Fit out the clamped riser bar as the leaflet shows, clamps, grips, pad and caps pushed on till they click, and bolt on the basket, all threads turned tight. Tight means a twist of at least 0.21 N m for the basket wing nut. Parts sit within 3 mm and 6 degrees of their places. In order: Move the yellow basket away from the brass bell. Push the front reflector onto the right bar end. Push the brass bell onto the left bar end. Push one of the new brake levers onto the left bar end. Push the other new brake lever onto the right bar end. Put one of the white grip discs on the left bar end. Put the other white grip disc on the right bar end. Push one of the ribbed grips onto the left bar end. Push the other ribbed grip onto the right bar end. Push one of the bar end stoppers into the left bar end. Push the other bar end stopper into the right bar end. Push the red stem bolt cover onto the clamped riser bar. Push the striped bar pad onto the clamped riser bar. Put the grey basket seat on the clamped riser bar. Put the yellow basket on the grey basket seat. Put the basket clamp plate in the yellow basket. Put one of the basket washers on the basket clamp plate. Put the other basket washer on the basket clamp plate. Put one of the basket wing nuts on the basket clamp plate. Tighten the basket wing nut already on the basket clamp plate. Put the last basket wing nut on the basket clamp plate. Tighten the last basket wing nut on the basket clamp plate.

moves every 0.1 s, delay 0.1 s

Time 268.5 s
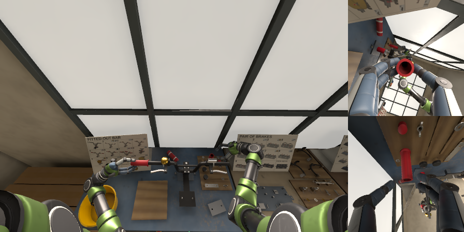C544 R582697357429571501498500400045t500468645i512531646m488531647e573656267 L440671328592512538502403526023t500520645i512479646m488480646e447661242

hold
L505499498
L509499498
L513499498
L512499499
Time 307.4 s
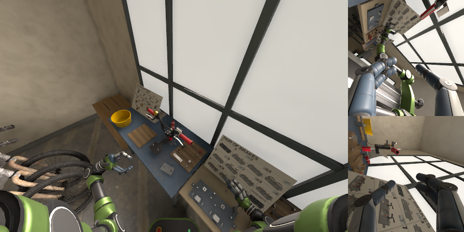C544 R585691308448457573514411457043t500469646i512529647m488529646e543660239 L437662324599491491501431573040t500529646i512472647m488472646e437660253

R480505529474494530500
R476506533469494534500
R475506535467494534500
R474507536465494533500
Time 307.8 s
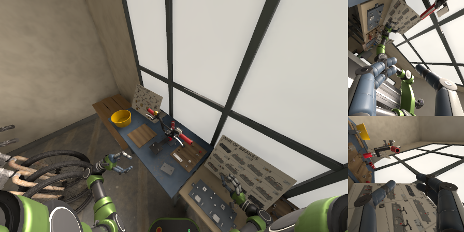C544 R580693316454460580539410478043t500469646i512529647m488529646e542660237 L437662324599491491501431573040t500529646i512472647m488472646e437660253

R474507536464495531500
R474507536463495530500
R474507535463497528500
R475506535463497526500
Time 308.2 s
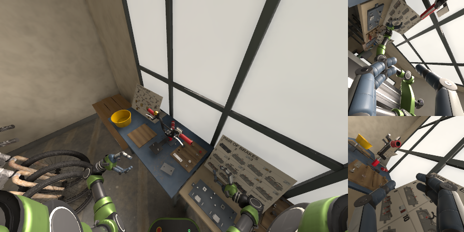C544 R572695327460477589567427512043t500469646i512529647m488529646e543660233 L437662324599491491501431573040t500529646i512472647m488472646e437660253

R475506534463498524500
R475506534462499522500
R475506534462500521500
R476506533461501519500
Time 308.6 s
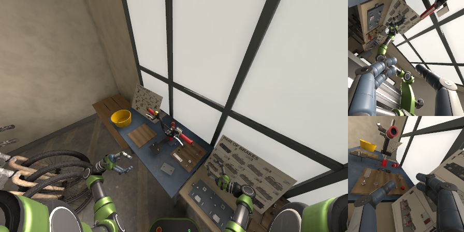C544 R565698338461503592583457537043t500469646i512529647m488529646e547660233 L437662324599491491501431573040t500529646i512472647m488472646e437660253

R476505533461502518500
R476506532460503516500
R476505532460505515500
R476506532459507514500
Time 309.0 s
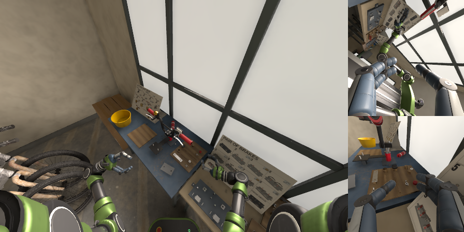C544 R557701348459532585588491546043t500469646i512529647m488529646e553661237 L437662324599491491501431573040t500529646i512472647m488472646e437660253

R477506533458509512500
R477507534458510511500
R477508535457512509500
R476509536456514507500
